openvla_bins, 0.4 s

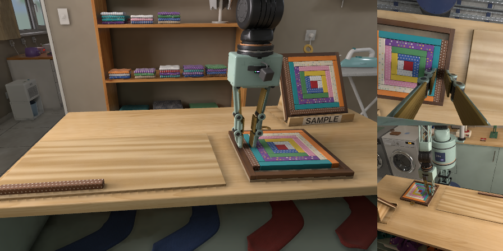R 169 37 717, 1 92 40, -100 3 -5, 26. Base. Camera 371, 0 -92 -40

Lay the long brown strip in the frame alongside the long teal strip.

105 114 113 128 111 121 43 128 128 128
